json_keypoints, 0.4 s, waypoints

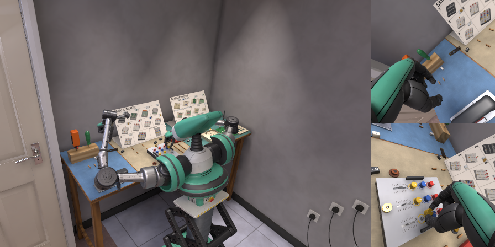R 469 -125 81, 1 1 -100, 68 73 2, 4, tips 15 33 124, 15 60 126, 7 45 62, -10 42 56, -22 42 51. L 472 330 292, 0 0 -100, -99 17 0, 15, tips 15 -26 124, 15 -68 125, 6 -44 74, -9 -40 66, -21 -39 60. Base. Camera -739 862 1065, 65 -61 -45, -65 -76 8
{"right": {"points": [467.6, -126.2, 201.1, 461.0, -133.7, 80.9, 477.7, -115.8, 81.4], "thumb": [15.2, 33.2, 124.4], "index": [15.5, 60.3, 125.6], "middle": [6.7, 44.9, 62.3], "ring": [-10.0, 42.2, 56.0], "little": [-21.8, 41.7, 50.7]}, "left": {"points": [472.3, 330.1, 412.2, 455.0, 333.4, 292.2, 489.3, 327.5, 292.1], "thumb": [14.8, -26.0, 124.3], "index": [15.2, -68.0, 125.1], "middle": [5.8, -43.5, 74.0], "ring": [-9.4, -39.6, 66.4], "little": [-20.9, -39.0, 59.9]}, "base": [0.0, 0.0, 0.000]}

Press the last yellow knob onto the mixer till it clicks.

{"right": {"points": [464.5, -130.1, 199.5, 459.8, -135.8, 79.3, 473.6, -121.3, 79.7], "thumb": [16.1, 41.9, 122.1], "index": [16.6, 52.0, 123.1], "middle": [6.6, 44.9, 62.2], "ring": [-10.4, 41.7, 56.7], "little": [-21.4, 41.7, 50.6]}, "left": {"points": [472.1, 329.8, 412.3, 455.0, 333.0, 292.3, 488.6, 327.1, 292.3], "thumb": [15.0, -25.2, 124.3], "index": [15.0, -67.7, 125.0], "middle": [5.7, -43.7, 74.2], "ring": [-9.5, -39.7, 66.4], "little": [-20.7, -38.9, 59.9]}, "base": [-0.1, -0.1, 0.000]}
